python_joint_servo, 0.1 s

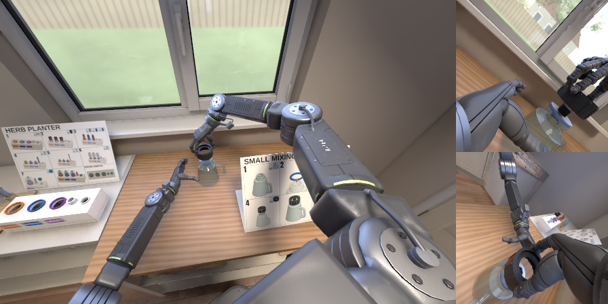R joints 91 38 -100 61 132 -69 -76, 600 -193 999, -1 1 -100, 2 100 1, 69, tips 13 -1 106, 20 82 107, 5 80 106, -8 36 47, -19 35 43. L joints 35 4 -49 59 134 -15 -20, 600 -131 914, 1 -100 -7, -100 -1 0, 81, tips 13 31 89, 18 -110 90, 4 -111 91, -10 -111 88, -25 -104 72. Torso joints 757. Base. Head -29 43. Camera 128 -42 1433, 64 -36 -68, -49 -87 0
right.servo_j([1.588, 0.655, -1.753, 1.061, 2.303, -1.208, -1.319])
right.gripper.move(0.069)
right.move_thumb(0.013, -0.001, 0.106)
right.move_index(0.020, 0.082, 0.107)
right.move_middle(0.005, 0.080, 0.106)
right.move_ring(-0.008, 0.036, 0.047)
right.move_little(-0.019, 0.035, 0.043)
left.servo_j([0.618, 0.067, -0.852, 1.031, 2.347, -0.259, -0.346])
left.gripper.move(0.081)
left.move_thumb(0.013, 0.031, 0.089)
left.move_index(0.018, -0.110, 0.090)
left.move_middle(0.004, -0.111, 0.091)
left.move_ring(-0.010, -0.111, 0.088)
left.move_little(-0.025, -0.104, 0.072)
torso.move(0.757)
base.move(0.000, 0.000, 0.000)
head.move(-0.513, 0.742)

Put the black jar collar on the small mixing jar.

right.gripper.move(0.054)
right.move_thumb(0.013, 0.011, 0.106)
right.move_index(0.020, 0.077, 0.107)
right.move_middle(0.005, 0.077, 0.106)
right.move_ring(-0.008, 0.035, 0.048)
right.move_little(-0.018, 0.035, 0.043)
left.servo_j([0.619, 0.025, -0.830, 0.984, 2.342, -0.272, -0.377])
left.gripper.move(0.080)
left.move_thumb(0.012, 0.031, 0.089)
left.move_middle(0.004, -0.111, 0.090)
left.move_ring(-0.010, -0.111, 0.087)
left.move_little(-0.026, -0.105, 0.069)
head.move(-0.510, 0.741)
